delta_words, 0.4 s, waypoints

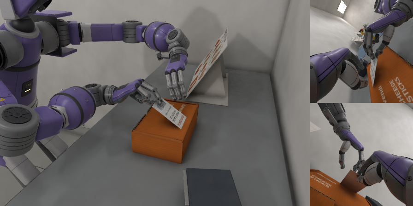R 9 346 653, 85 48 -24, 46 -88 -13, 0, tips 15 42 124, 23 53 125, 7 53 125, -10 43 56. L 78 333 676, 22 87 -44, 35 35 87, 32, tips 15 -24 124, 21 -71 125, 4 -71 125, -12 -71 122. Base. Camera 1336, 0 47 88, 100 0 0

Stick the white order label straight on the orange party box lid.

R left 12 down 29 away 4 tipaway 0t501511496i499494498m499493497r500500500 L left 12 down 18 near 41 tipaway 0 open 1t500500500i500501500m500500500r500500500 B500500500
